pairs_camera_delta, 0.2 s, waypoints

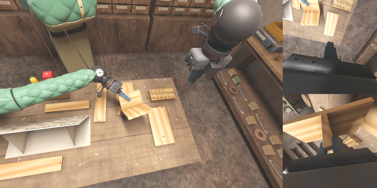R -78 27 782, 70 63 35, -34 -13 93, 16. L 178 -52 477, -13 50 85, 97 -9 21, 0. Base. Camera 868, 13 -51 -85

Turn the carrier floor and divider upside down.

R: position x=-11 y=-33 z=+9 rotation rx=+25.6 ry=-7.4 rz=+17.8 grip=-16 | L: position x=-1 y=+0 z=+0 rotation rx=-0.4 ry=-0.1 rz=-0.2 grip=+1 | base forward=+0 left=+0 turn_left=+0.0
